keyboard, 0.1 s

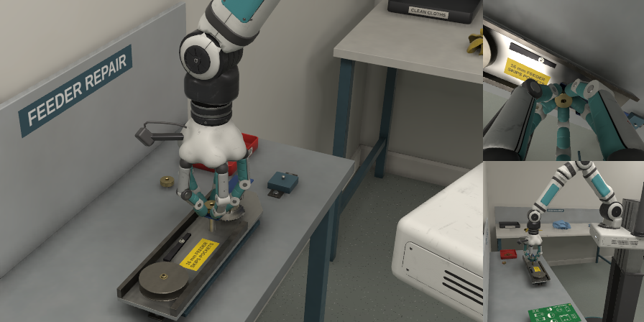R -35 640 976, 0 100 0, 78 0 62, 20, tips 0 -17 147, 17 -5 147, 11 14 146, -11 15 146, -17 -5 146. Base. Camera 725, 1 50 87, 100 -2 0

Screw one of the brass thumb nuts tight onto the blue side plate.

> f1 e11 x15
